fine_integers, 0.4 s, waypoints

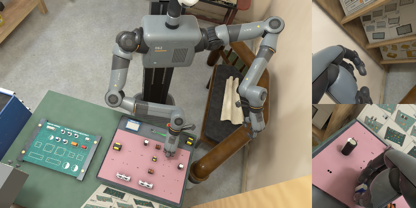R 538 -10 34, 0 0 -100, 92 -39 0, 20, tips 17 28 124, 25 64 125, 6 64 124, -13 40 67. L 511 378 183, 1 0 -100, -97 -26 -1, 11, tips 17 -28 107, 26 -65 109, 6 -44 75, -13 -40 66. Base. Camera 863 -225 1164, -48 13 -87, 11 99 8
53798,-1040,3383,-26198,-17300,15,1976,1676,2767,12364,2505,6400,12469,560,6386,12441,-1311,4023,6651,51141,37843,18313,-24856,19114,-144,1066,1690,-2754,10747,2564,-6548,10912,560,-4392,7510,-1311,-4017,6615,0,0,0

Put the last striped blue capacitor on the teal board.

53805,-1017,3250,-26172,-17336,10,523,1680,3510,12365,2376,5599,12476,560,5578,12449,-1334,4049,6610,51143,37858,18300,-24856,19116,-142,1077,1726,-2754,10782,2589,-6551,10909,560,-4370,7471,-1337,-4010,6582,-2,-13,0
